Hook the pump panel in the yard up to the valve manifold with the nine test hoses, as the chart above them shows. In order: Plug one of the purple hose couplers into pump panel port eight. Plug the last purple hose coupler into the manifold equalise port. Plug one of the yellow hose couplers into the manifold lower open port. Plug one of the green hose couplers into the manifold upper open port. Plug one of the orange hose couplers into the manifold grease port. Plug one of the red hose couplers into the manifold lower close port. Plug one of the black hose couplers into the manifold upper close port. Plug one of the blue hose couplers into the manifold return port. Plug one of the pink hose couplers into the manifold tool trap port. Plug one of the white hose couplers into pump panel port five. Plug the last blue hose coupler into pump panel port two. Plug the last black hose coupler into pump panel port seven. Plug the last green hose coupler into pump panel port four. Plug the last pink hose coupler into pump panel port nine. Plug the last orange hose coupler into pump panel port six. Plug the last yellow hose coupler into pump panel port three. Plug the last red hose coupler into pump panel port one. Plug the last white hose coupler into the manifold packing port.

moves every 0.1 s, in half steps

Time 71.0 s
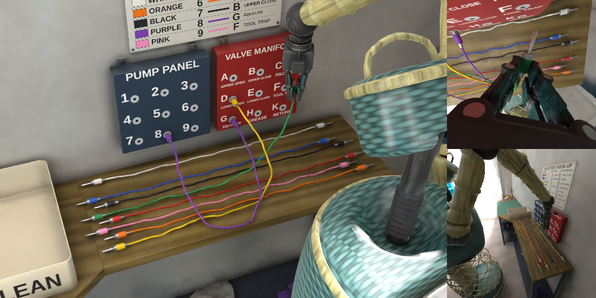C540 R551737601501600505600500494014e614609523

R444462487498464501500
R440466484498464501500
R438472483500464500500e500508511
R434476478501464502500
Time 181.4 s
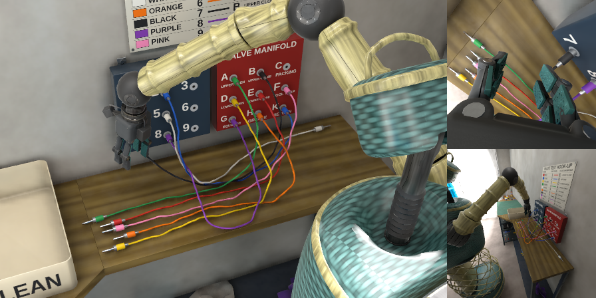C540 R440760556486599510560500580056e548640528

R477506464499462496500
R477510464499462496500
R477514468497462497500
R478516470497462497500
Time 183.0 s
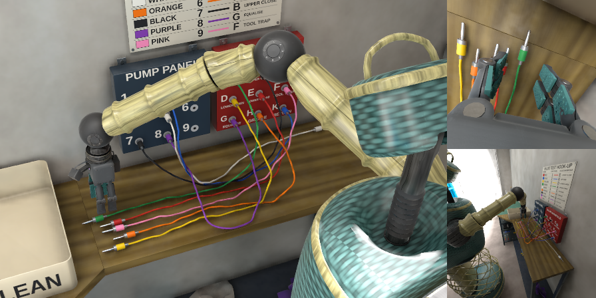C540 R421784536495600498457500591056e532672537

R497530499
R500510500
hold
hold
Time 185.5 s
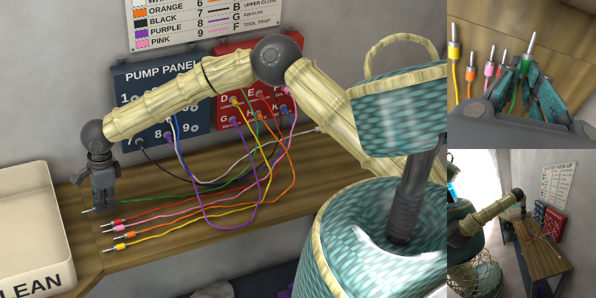C540 R422786537495600499464500593014e531673536

R504456511500536500500
R506458510500536500500
R509456512500536500500
R509458513499536498500
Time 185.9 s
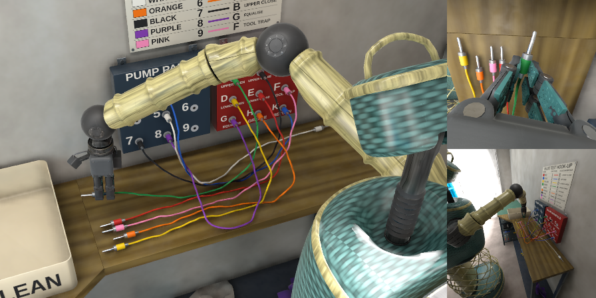C540 R423777540494600500491500600014e533665534

R508460516499538498500
R508460516500538500500
R508460516500536500500e513470491
R511460517500536500500e512472493
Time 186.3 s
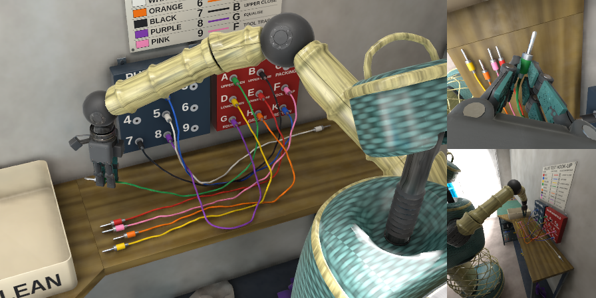C540 R425768543495600501519500598014e536658532

R511462517500536500500e511472489
R512462519500536500500e512470487
R513462518500536500500e512470487
R516462520500536500500e512470487
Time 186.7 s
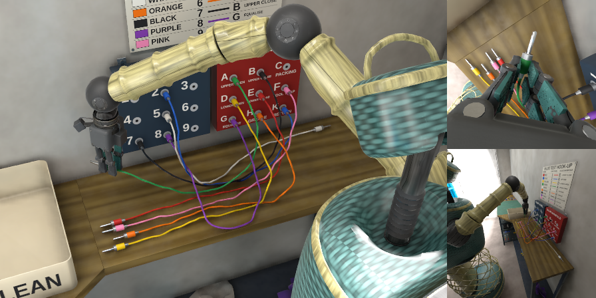C540 R427760547495600502545500590014e538651529

R516464520500536500500e512470487
R517466521499536498500e510474488
R519466521499536498500e513474489
R521468522502536499500e513474489
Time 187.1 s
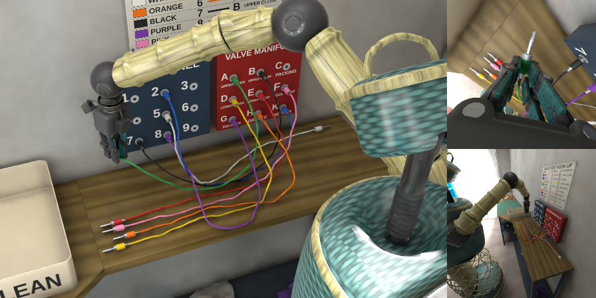C540 R431752552496600503567500574014e541645526

R524470523502538499500
R526472522500538500500
R528476523500536500500
R537482524500534500500
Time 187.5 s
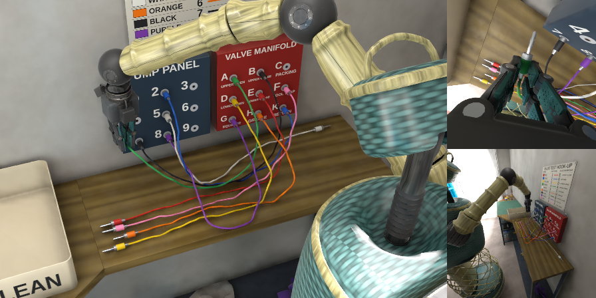C540 R437747557497600505585500553014e544639524

R544488526500532500500
R549502526499522498500
R548514529499510498500
R529520530500504500500
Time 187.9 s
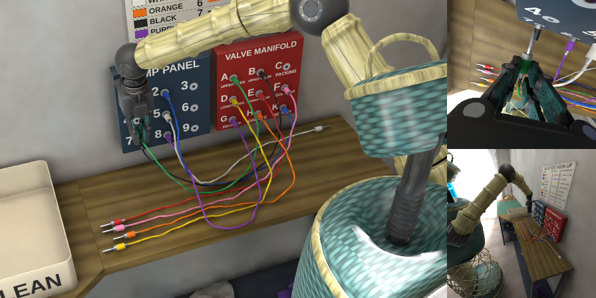C540 R447747563498600505593500538014e549635524

R508514527
R499508515
hold
hold
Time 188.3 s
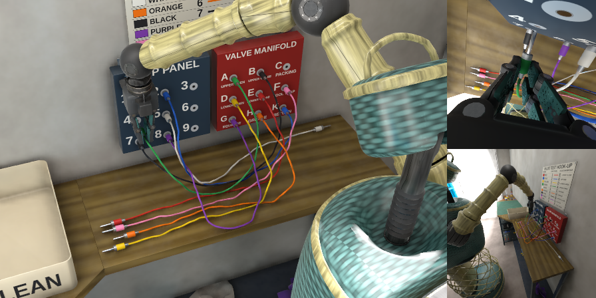C540 R448749566498600505593500537014e550636526

hold
hold
hold
R497498503e503506507
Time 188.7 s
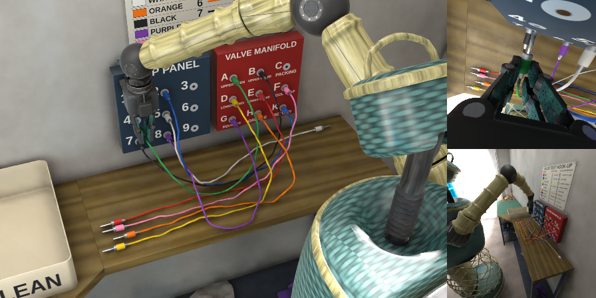C540 R448749566498600505593500537014e550636526

R497498508
R496500512
R494500513
R494500513
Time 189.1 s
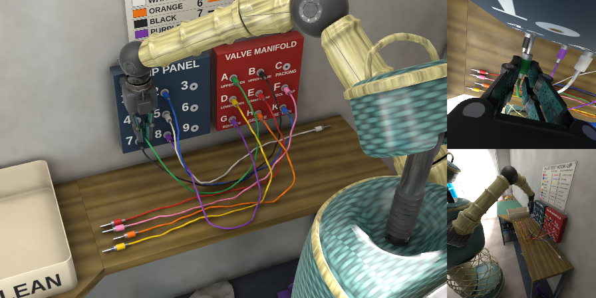C540 R447749568498600505593500537014e550638528

R493498516
R493498516508500503500
R494500513515500505500
R492500518523500508500
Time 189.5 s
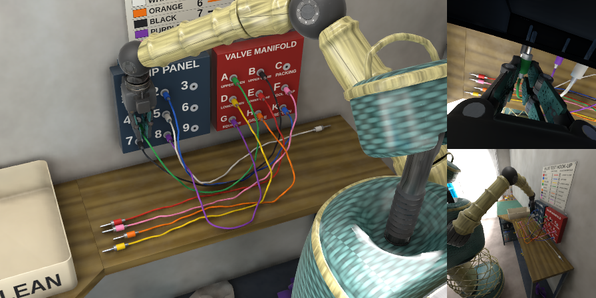C540 R446749571497600508593500537014e548639527

R490498523526500511500
R488498530523500510500
R486498535518498508500
R485496538516498507500
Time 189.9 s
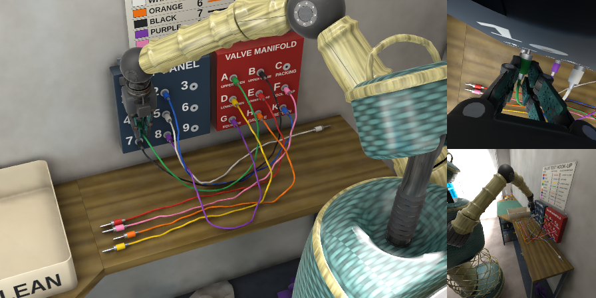C540 R445750574493598520593500537014e546636522

R486496531
hold
R489496526
R492496518506500504500
